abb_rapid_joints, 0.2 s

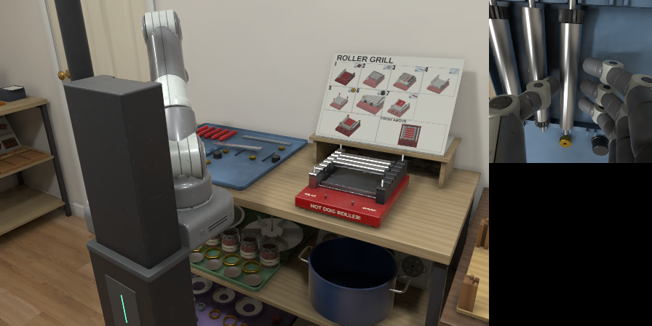R joints -50 39 -5 85 -11 72 17, 457 446 42, -12 -1 -99, 99 7 -12, 26, tips 0 -26 176, 30 24 178, 0 24 178, -30 24 178. Torso joints 697. Base. Camera -592 -725 620, 72 58 -39, 61 -79 -5
MoveAbsJ [-50.0,39.2,-5.5,85.5,-10.9,71.6,17.2], vmax, fine, tool0;
g_MoveTo 26.3;
Set_thumb [0.0,-26.0,175.8];
Set_index [30.3,24.0,177.8];
Set_middle [0.0,23.7,177.8];
Set_ring [-30.3,23.6,177.6];
Set_torso [696.6];
Set_base [0.0,0.0,0.0];

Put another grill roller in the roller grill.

MoveAbsJ [-49.7,39.5,-5.2,86.1,-10.1,70.4,17.2], vmax, fine, tool0;
Set_thumb [0.0,-26.2,175.9];
Set_index [30.3,24.1,177.7];
Set_middle [0.0,24.2,177.8];
Set_ring [-30.3,23.0,178.3];
